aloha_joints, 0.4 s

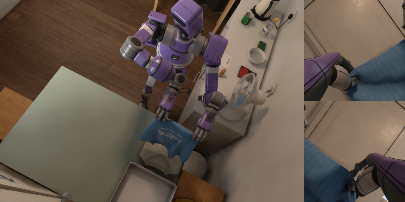R joints 136 15 -108 112 -137 91 -70, 547 14 1222, 57 -9 -82, 81 -13 57, 1, tips 19 41 123, 27 58 125, 2 57 127, -13 51 122. L joints 60 20 -1 119 25 -86 7, 578 209 1222, 57 -9 -82, -81 13 -58, 2, tips 16 -54 120, 21 -72 125, 4 -71 125, -12 -68 121. Torso joints 492. Base. Camera 1031 -108 2426, -42 3 -91, -28 95 16
[1.039, 0.348, -0.019, 2.076, 0.439, -1.496, 0.119, 0.02, 0.016, -0.054, 0.120, 0.021, -0.072, 0.125, 0.004, -0.071, 0.125, -0.012, -0.068, 0.121, 2.378, 0.261, -1.892, 1.949, -2.399, 1.585, -1.222, 0.01, 0.019, 0.041, 0.123, 0.027, 0.058, 0.125, 0.002, 0.057, 0.127, -0.013, 0.051, 0.122, 0.492, 0.000, 0.000, 0.000]

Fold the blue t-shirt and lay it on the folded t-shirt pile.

[1.041, 0.345, -0.024, 2.080, 0.433, -1.500, 0.123, 0.00, 0.020, -0.076, 0.106, 0.021, -0.054, 0.121, 0.005, -0.062, 0.122, -0.012, -0.068, 0.121, 2.380, 0.269, -1.892, 1.958, -2.401, 1.586, -1.220, 0.00, 0.020, 0.071, 0.107, 0.020, 0.039, 0.117, 0.004, 0.043, 0.119, -0.012, 0.050, 0.122, 0.493, -0.001, -0.012, 0.005]
